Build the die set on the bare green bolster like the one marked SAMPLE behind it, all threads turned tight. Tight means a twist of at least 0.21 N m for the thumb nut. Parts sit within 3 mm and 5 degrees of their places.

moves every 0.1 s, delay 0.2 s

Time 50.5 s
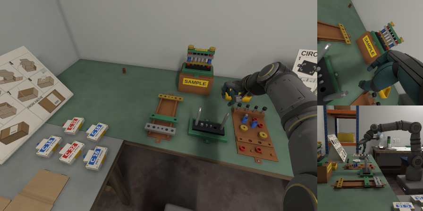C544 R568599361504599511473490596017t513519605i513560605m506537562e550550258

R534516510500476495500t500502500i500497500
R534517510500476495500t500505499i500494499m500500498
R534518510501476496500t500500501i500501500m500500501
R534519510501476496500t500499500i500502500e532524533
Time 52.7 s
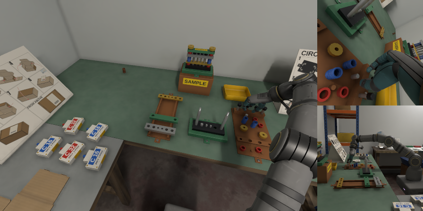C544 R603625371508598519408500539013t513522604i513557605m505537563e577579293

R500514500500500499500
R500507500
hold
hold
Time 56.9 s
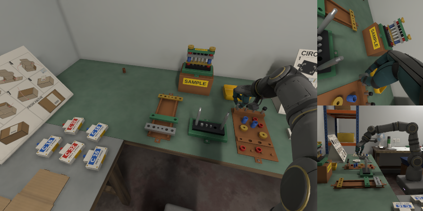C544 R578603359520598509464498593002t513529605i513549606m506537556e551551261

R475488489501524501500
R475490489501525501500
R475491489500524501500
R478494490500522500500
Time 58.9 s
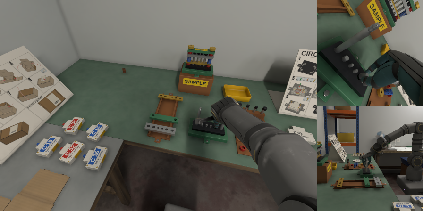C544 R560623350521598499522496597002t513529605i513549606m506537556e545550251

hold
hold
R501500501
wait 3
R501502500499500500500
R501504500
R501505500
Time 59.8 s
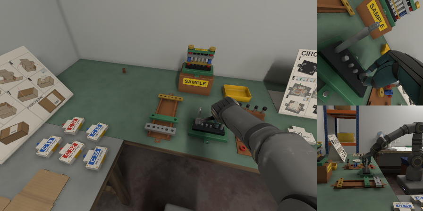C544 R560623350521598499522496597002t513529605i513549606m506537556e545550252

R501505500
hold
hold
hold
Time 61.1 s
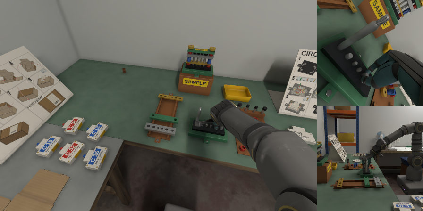C544 R560627350521598498523497597002t513529605i513549606m506537556e545550253

Rt500499500i500501500m500500501
Rt500499500m500500501
Rt500498499i500502499
R500498500t500498500i499503500
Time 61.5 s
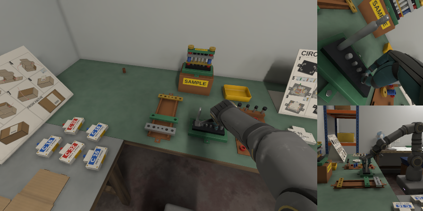C544 R560627351521598498522497597003t513528605i513550606m506537556e545550253

R500492500t500494500i499507500m500500501
R500482500t500490500i500510500m500500502
R501467500t500492500m500501503
R501454500m500500502
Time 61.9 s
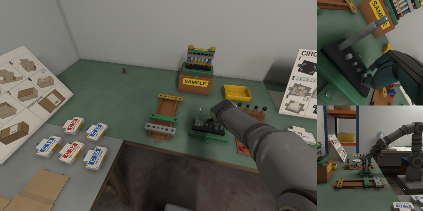C544 R560626350521598498522497597007t513525605i513553606m506537557e545550253

R501444500i500502500m500500502
R502442500m500499503
R507450501500500502500
R517463502500501504500
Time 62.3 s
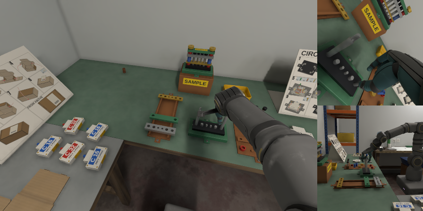C544 R560612350521598498523497597019t513517605i513561605m506537559e544550249

R534481504501501508500
R549497506502502511500
R560510507504502514500
R564519508504503515500
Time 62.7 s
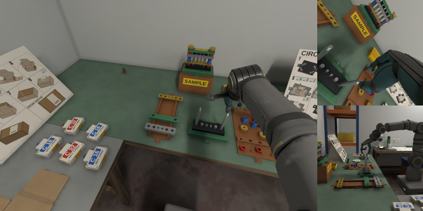C544 R565598351517599498523498597019t513517605i513561605m506536562e545550248

R565525508504503515500
R564529507504503515500
R562531507504503514500
R560533507504503514500
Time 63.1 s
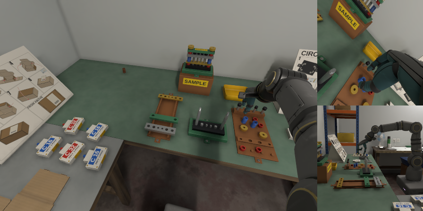C544 R585604354500600501526499596019t513517605i513561606m506537562e549551256

R556535506504502513500
R550534506503502512500
R537529504503502508500
R523523503502501505500
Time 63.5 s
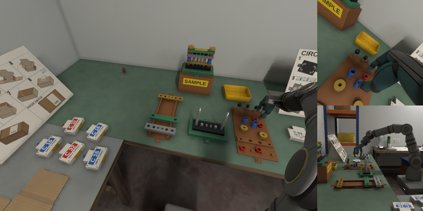C544 R605615356483598505530500596019t513517605i513561606m506537562e559554269

R511513501
hold
hold
R500500500
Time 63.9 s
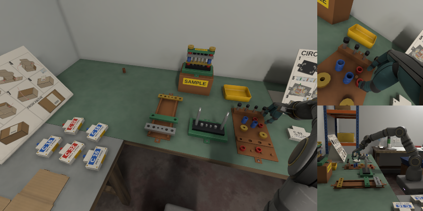C544 R614623358475596508531500595019t513517605i513561606m506537562e566559275

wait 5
R500500500
hold
hold
R500505500
R500511500500500501500
R500519501
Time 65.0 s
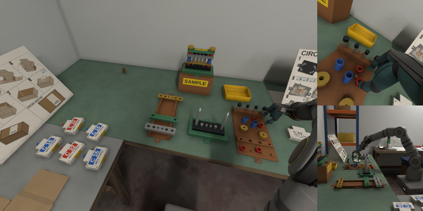C544 R614624358475597508531500595019t513517605i513561606m506537562e567559275

R500524501
R500523501
R500518500
R500510500500501500500
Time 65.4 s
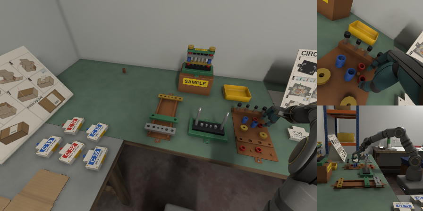C544 R614629358474596508531500595019t513517605i513561606m506537562e568560276

hold
hold
hold
hold
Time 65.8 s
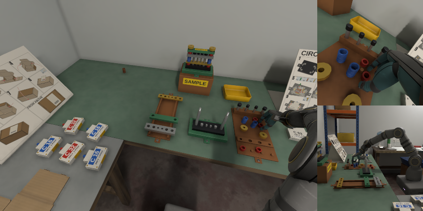C544 R614633358474596508531500595019t513517605i513561606m506537562e569561277

Rt500506500i500495500
hold
Rt500506500i500494500
Rt500505500i500494500
Rt500505500i500494500
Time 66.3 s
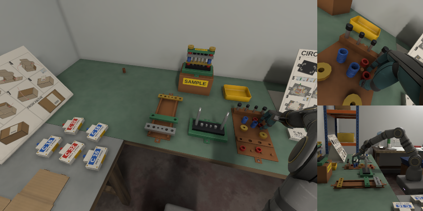C544 R614634358474596508532500595013t513522605i513557606m506537562e569561277

Rt500505500i500494500
Rt500502499i500497499
Rt500506498i501493498m500500498
Rt500507497i501493497m500500497
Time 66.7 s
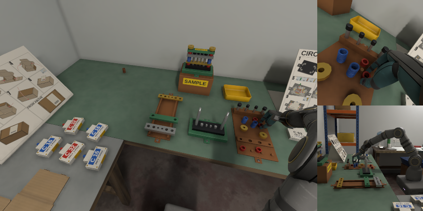C544 R614633358474596508532500595008t513525605i513553606m506537562e569561277

Rt500509498i501492498
Rm500500497
Rm500500497
Rt501508498
hold
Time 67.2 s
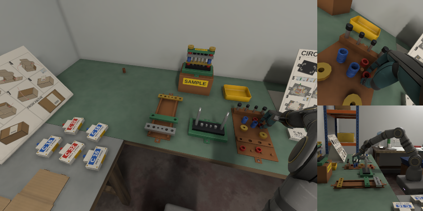C544 R614634358474596508532500595007t512525605i513552606m506537558e569561277

R500499500m500500497
R500492500
R500483500
R497468500
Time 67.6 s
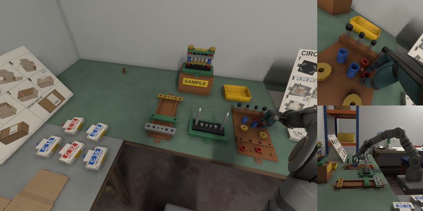C544 R614633358474596508532500595007t513525605i513552606m506537556e569561277

R491456500500499500500
R477451500
R464452499
R453458499500498500500
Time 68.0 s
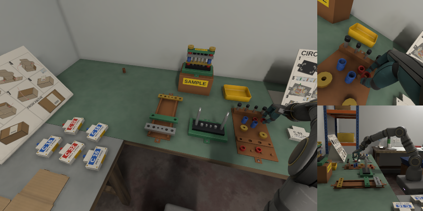C544 R612622358474596508531500595007t513525605i513552606m506537554e566559275

R446464498
R441470498500498500500
R439474498500498500500
R437478498500497501500
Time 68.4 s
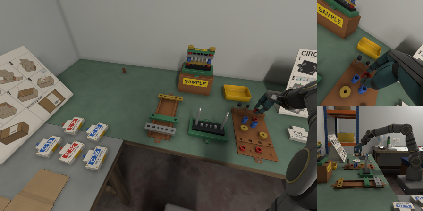C544 R596608357475596508530500596007t513525605i513552606m506537554e558554267

R437482499
R436485499499497500500
R435487498
R434490498500497500500
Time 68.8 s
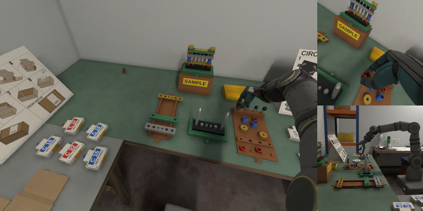C544 R575601356474596508527500596007t513526605i513552606m506537554e550551257

R435493498
R441497499500498501500
R450501499500498501500
R466506499
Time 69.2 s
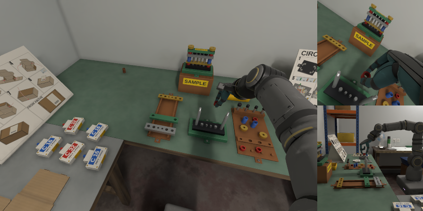C544 R553598355474596507524500597007t513526605i513552606m506537554e546550250

R480510499
R492508500
hold
hold
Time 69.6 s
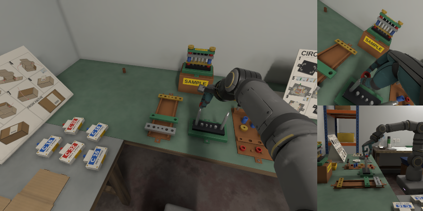C544 R541600355474596506523500597007t513526605i513552606m506537554e545550248

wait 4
R502500501
hold
hold
hold
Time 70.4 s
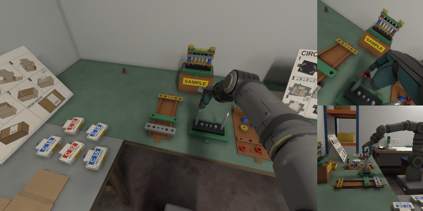C544 R541601355474596506523500597007t513526605i513552606m506537554e545550248

R501501500501500500500
R501503500502500499500
R501508500503500499500
R500514500
R500520500t500507498i502491497m500501500
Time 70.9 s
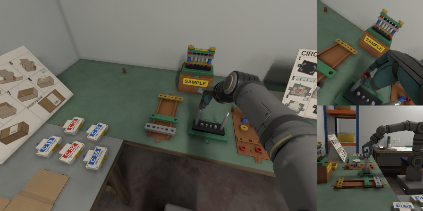C544 R541601355474596508523498597007t513526605i513552606m506537554e545550248

R500525500
R501531500
R501536500
R501540500
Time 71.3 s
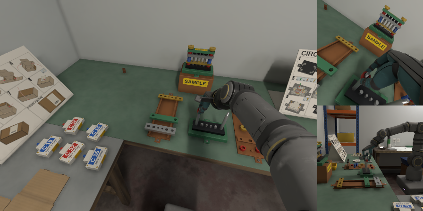C544 R541608355474596509523497597007t513525605i514551605m506538554e545550248

R501540500
R501534500
R501525500
R501515500
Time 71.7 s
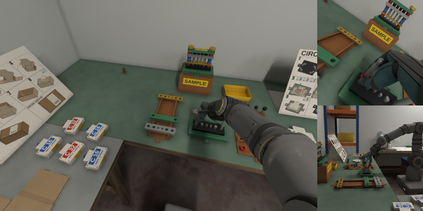C544 R541622355474596509523497597007t513525605i514552605m506538554e545550251

hold
hold
hold
hold
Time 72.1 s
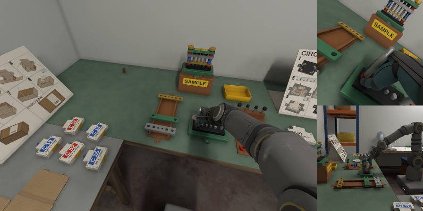C544 R541627355474596509523497597007t513525605i514552605m506538554e546550254

Rt500504499i500496499
Rt500499500i500499500
Ri500501500
Rt500498500i500502500
Rt500498500i500502500
R500498500t500497500i500503500
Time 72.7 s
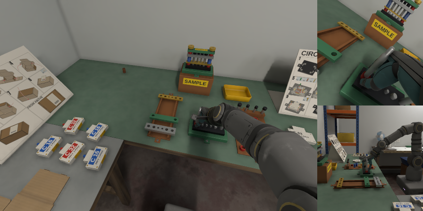C544 R541627355474596509523497597009t513524605i514553606m506538554e546550254

R500491500t500494500i500507500m500499503
R500481501t500495500m500500505
R501466501t500497500i499505500
R501453501m499500505
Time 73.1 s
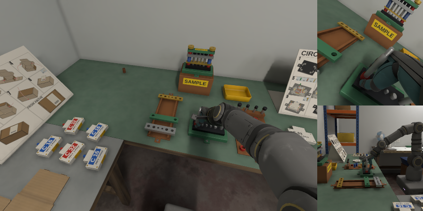C544 R541626355474596509523497597014t512520605i514556606m506537555e546550253

R503442499500501500500
R505438497500503500500
R512444492500508501500
R519456487500512501500m500500501
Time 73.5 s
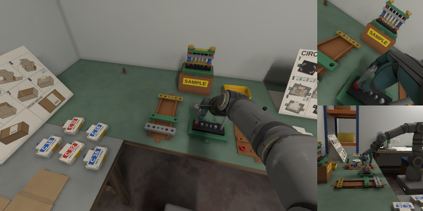C544 R541612355474596509523497597019t512517605i513561606m505537561e545550249

R527473483499517501500
R531487480499520500500
R534500479499522500500
R535509478499523500500
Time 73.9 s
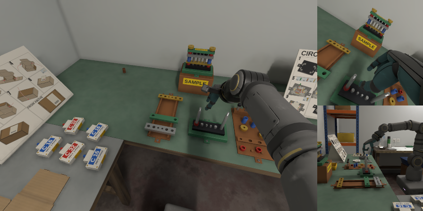C544 R547596351475596512535497594019t512517605i513561606m505537562e543551242

R535517478499523500500
R535522477499523500500
R536526477499523500500
R536529477499523500500
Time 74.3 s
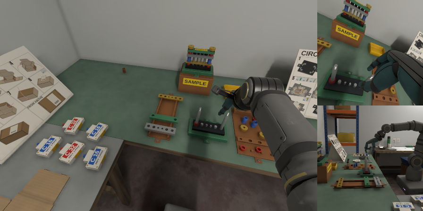C544 R558597344478596518558498581019t512517605i513561606m505537562e539552236

R535533478499524500500
R535536478499524500500
R533538478499522501500
R531538480499520501500
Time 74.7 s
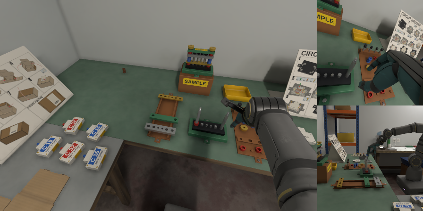C544 R570607337484596522578499562019t512517605i513561606m505537562e535553234

R523533485499515500500
R516525491499510500500
R508515495
hold
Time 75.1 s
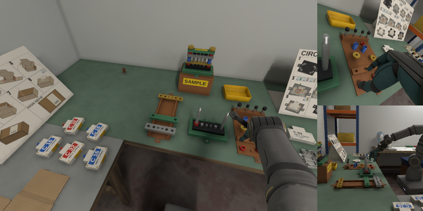C544 R581620330488596525591500542019t512517605i513561606m505537562e532553237

R501502500500501500500
hold
hold
hold
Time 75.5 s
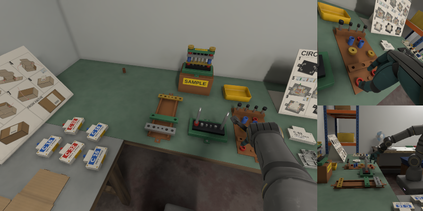C544 R583624328490596525593500538019t512517605i513561606m505537562e532553239

R501505500
R501511500
R501519500
R501524501
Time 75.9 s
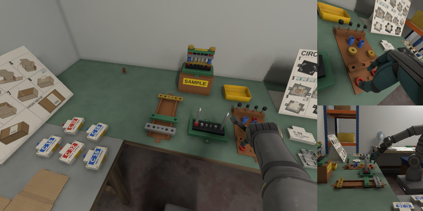C544 R583624329490596525593500537019t512517605i513561606m505537562e532553239

R500523501
R501518500
R501510500
hold
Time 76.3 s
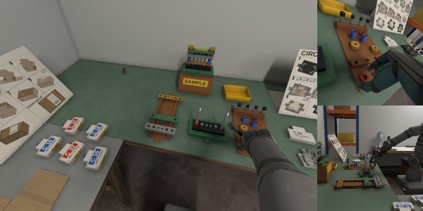C544 R583632329490596525593500537019t512517605i513561606m505537562e533552242

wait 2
Rt500504500i500496500
Rt500506500i500493500
hold
Rt500505500i500493500
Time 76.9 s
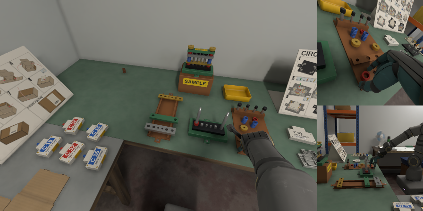C544 R583634329490596525593500537018t512518605i513561606m505537562e533552244

Rt500505500i500493500
Ri500493500
Rt501502499i501496499
Rt501506498i501492497m500500498
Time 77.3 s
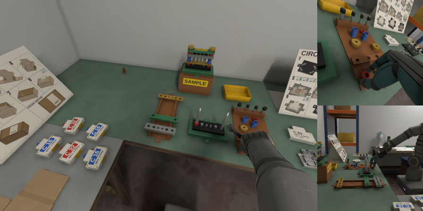C544 R583633329490596525593500537009t512524605i513553606m505537562e533552244

Rt501508498m500500497
Rt501510498i501492498
Rm500500497
Rt500509498i501492498
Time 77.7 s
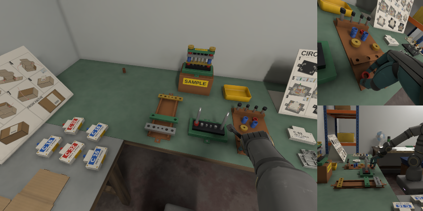C544 R583633329490596525593500537008t513524605i513551606m505537561e533552243

Rm500500497
hold
hold
R500493500t502508498m500500498
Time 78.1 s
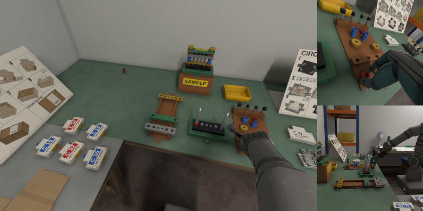C544 R583633329490596525593500537007t512525605i513552606m505537558e533552243

R500483501
R498470504500495500500
R495460509500489500500
R491457513500484500500
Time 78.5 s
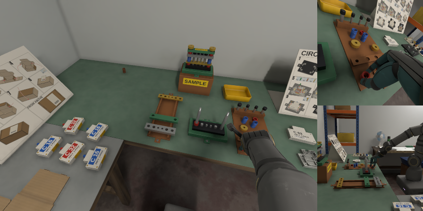C544 R583631329490596525593500537007t512525605i513552606m505537556e532552242

R489460516500480500500
R488465517500478500500
R488469518500477500500
R488473518500477500500
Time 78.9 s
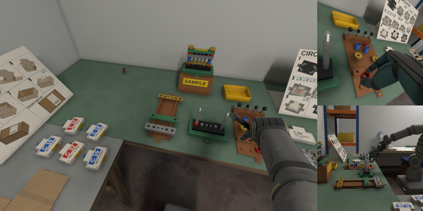C544 R580618332486596523586500551007t513525605i513552606m505537555e535552237

R487475519500477500500
R487478518500477500500
R487479518500477500500
R488481518500477500500
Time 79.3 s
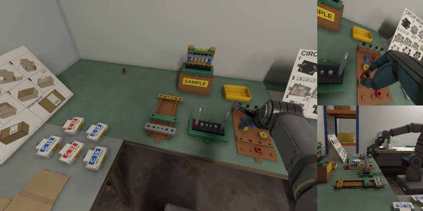C544 R576608338481596518569500573007t513525605i513552606m505537555e540552237

R487483519500477500500
R488486518500478500500
R489489516500479500500
R491493513500483500500
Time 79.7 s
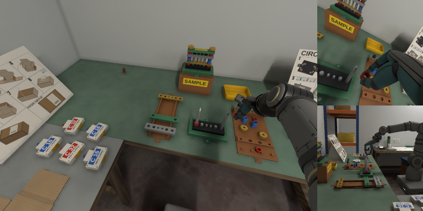C544 R571601344477596512547500588007t513525605i513552606m505537555e545551241

R493497510500488500500
R496503507500492501500
R498508504
hold
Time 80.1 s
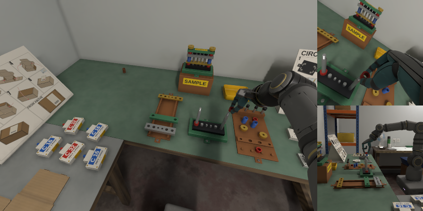C544 R567598348475597507527500596007t513525605i513552606m505537555e547550246

R500504501500499500500
hold
hold
hold
